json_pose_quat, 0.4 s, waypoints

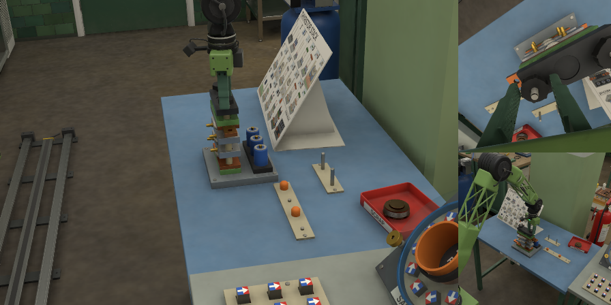R 770 -30 201, 0 0 -100, 25 97 0, 45. Base. Camera 592 -1401 793, 11 88 -46, 99 -16 -5
{"arm": {"position": [0.770, -0.030, 0.201], "rotation": [0.001, 0.124, 0.992, 0.000], "gripper": 0.045}, "base": [0.000, 0.000, 0.000]}

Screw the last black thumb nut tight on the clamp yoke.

{"arm": {"position": [0.769, -0.030, 0.202], "rotation": [0.001, 0.153, 0.988, 0.000], "gripper": 0.005}}
